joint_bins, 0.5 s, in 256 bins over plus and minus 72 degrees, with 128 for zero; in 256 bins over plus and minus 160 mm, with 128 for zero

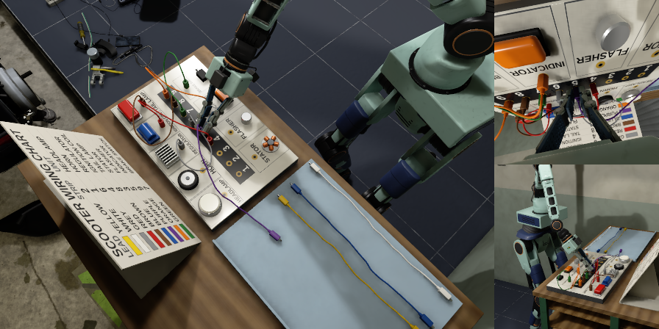R joints 45 48 8 109 93 28 -145, 567 -231 57, 64 19 -75, -29 96 0, 14. Torso joints 402. Base. Camera 729 269 945, -21 -35 -91, -87 50 1

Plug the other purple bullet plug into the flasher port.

129 124 127 131 126 129 130 37 128 128 128 128
